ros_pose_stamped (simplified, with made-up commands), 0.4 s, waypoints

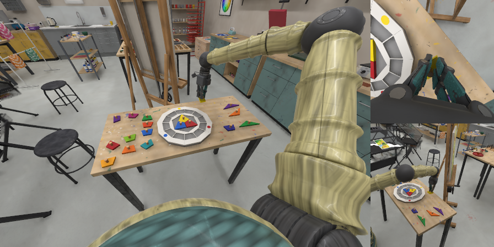R 814 -414 897, 2 5 -100, 39 -92 -4, 13. Base. Head -21 43. Camera 128 -31 1349, 68 -26 -68, -36 -93 0
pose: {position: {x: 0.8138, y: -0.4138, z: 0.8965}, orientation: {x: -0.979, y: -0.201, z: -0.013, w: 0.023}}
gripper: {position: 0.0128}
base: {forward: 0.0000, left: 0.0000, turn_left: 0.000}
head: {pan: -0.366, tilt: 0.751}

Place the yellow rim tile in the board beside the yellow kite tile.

pose: {position: {x: 0.8081, y: -0.3595, z: 0.8979}, orientation: {x: -0.997, y: 0.053, z: -0.037, w: 0.041}}
gripper: {position: 0.0001}
base: {forward: -0.0001, left: 0.0000, turn_left: 0.000}
head: {pan: -0.365, tilt: 0.751}
